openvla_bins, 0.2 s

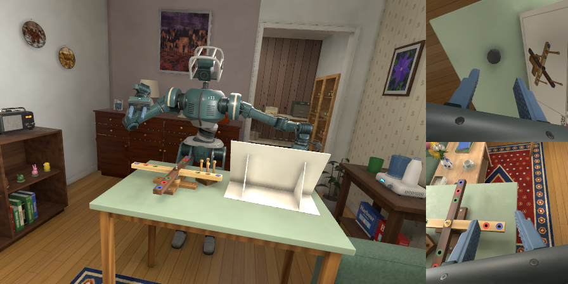R -396 -133 1102, 1 81 -58, -99 -6 -11, 52. L 450 133 1142, -9 97 22, -64 12 -76, 52. Base. Camera 1264, 9 -97 -24

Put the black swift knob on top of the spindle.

128 128 128 128 128 128 120 129 129 130 131 127 127 120 128 128 128
